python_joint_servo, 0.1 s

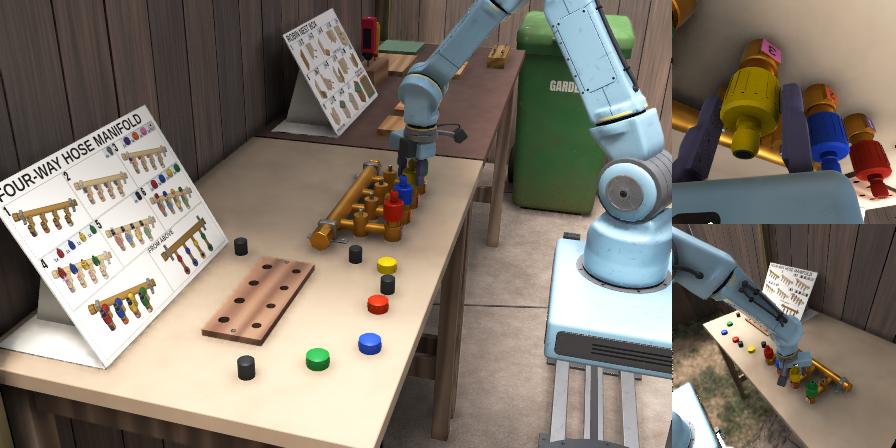R joints 27 26 15 119 -22 41 -66, 475 -111 70, 1 0 -100, -79 62 -1, 47. Torso joints 493. Camera 204 1311 662, 27 -86 -44, -95 -30 0
arm.servo_j([0.476, 0.457, 0.270, 2.080, -0.389, 0.722, -1.160])
arm.gripper.move(0.047)
torso.move(0.493)

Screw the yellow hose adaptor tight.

arm.servo_j([0.603, 0.468, 0.397, 2.087, -0.483, 0.734, -1.582])
